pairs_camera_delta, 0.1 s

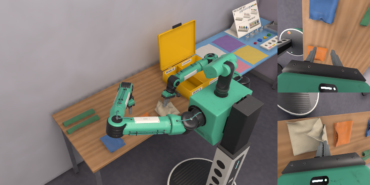R 196 95 2009, -27 86 44, -70 14 -70, 3. L -76 121 1838, 2 73 68, -60 -54 59, 50. Base. Camera 1519, -1 -74 -67

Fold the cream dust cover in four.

R: position x=+13 y=-3 z=+10 rotation rx=-1.9 ry=-1.4 rz=+0.8 grip=-3 | L: position x=+0 y=+0 z=+0 | base forward=+0 left=+0 turn_left=+0.0
